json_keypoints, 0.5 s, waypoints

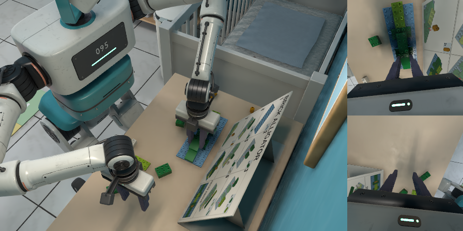R 460 -230 118, 0 0 -100, -98 -18 0, 54. L 451 67 48, 0 0 -100, 98 18 0, 30. Base. Camera 799 -419 977, -41 45 -79, 77 64 -4
{"right": {"points": [460.1, -229.3, 237.9, 497.0, -223.0, 117.9, 423.8, -236.4, 117.8]}, "left": {"points": [451.3, 67.6, 167.5, 475.7, 71.9, 47.4, 426.1, 62.8, 47.6]}, "base": [0.0, 0.0, 0.000]}

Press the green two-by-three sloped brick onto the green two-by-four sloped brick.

{"right": {"points": [460.5, -229.2, 237.6, 497.3, -222.9, 117.6, 424.1, -236.3, 117.6]}, "left": {"points": [450.8, 67.1, 170.9, 460.3, 68.6, 50.9, 440.5, 65.0, 51.0]}}
